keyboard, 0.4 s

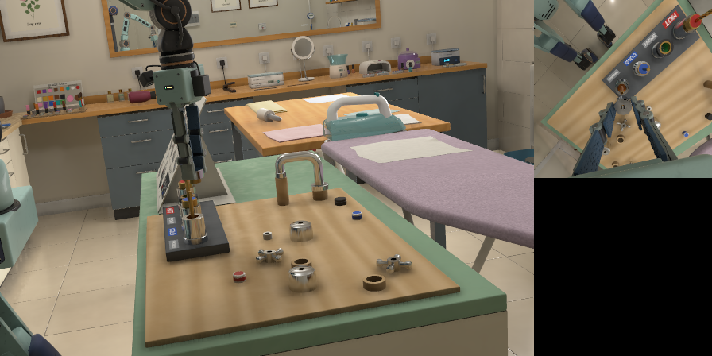R -165 252 1167, 2 100 0, 31 0 95, 35. Base. Camera 436, -2 24 97, 99 10 0

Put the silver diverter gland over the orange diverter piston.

> a12 f7 w6 q1 x9
